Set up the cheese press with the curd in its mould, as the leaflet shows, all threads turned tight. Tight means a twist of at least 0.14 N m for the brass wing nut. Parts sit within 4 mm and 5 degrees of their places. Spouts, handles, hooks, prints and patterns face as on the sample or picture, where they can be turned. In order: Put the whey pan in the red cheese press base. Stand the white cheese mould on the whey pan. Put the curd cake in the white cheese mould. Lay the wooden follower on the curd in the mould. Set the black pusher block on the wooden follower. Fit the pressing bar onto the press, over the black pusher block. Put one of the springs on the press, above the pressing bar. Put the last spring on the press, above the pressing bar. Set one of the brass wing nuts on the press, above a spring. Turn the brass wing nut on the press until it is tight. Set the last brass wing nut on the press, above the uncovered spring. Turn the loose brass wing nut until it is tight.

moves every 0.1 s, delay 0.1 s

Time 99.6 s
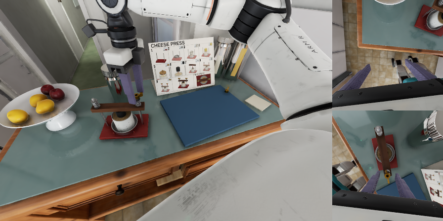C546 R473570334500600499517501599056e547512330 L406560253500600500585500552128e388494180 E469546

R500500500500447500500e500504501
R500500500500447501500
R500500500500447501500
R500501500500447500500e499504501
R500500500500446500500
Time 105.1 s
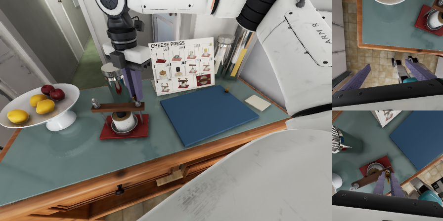C546 R473571334500600500582500442019e548504327 L406560253500600500585500552128e388494181 E469546

R500500500499526500500
R500500500500520500500
R500500500500518500500
R500500500499518500500
R500500500499517500537
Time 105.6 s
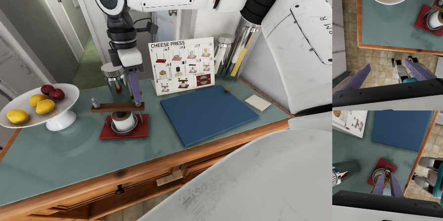C546 R473571334500600500541500409019e547501325 L406560253500600500585500552128e388494180 E469546

R500500500499510500500
hold
hold
hold
hold
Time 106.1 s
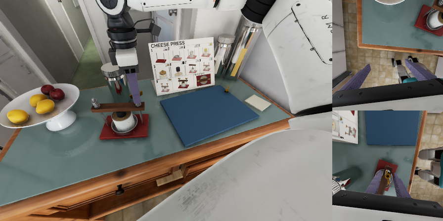C546 R473571334500600500526500403053e547500325 L406560253500600500585500552128e388494180 E469546

R500500500500496500500
R500500500500478500500e499501501
R500500500500458500500
R500500500500449500500
R500501500500448500500
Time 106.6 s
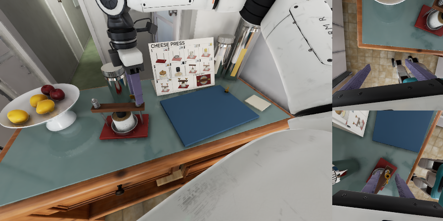C546 R473571334500600499556499417056e547502325 L406560253500600500585500552128e388494180 E469546

R500500500500448500500e500507503
R500500500500447500500
R500500500500447501500
R500500500500447501500e501508503
R500500500500447500500
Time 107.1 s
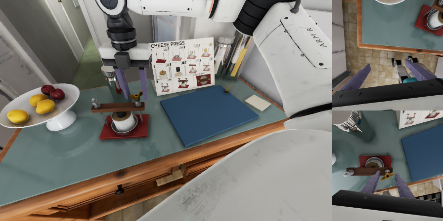C546 R473571334500600499600500501056e548507328 L406560253500600500585500552128e388494181 E469546

R500500500501448500500
R500500500500448500500e500505502
R500500500500447500500
R500500500500447500500
R500501500500448500500
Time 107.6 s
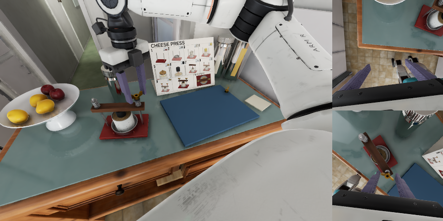C546 R473571334500600499553501585056e547511329 L406560253500600500586500552128e388494180 E469546

R500500500500448501500e500505502
R500500500500447501460
R500500500501447500460
R500500500501451500460e498504501
R500500499500470500500
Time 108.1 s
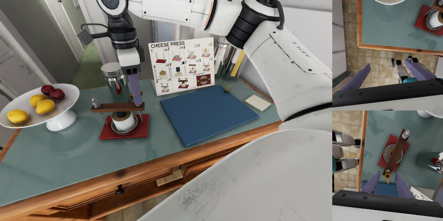C546 R473571334500600500457500590056e547515331 L406560253500600500585500552128e388494180 E469546

R500500500500490500500
hold
R500500500500500500500
R500500500500500500463
hold
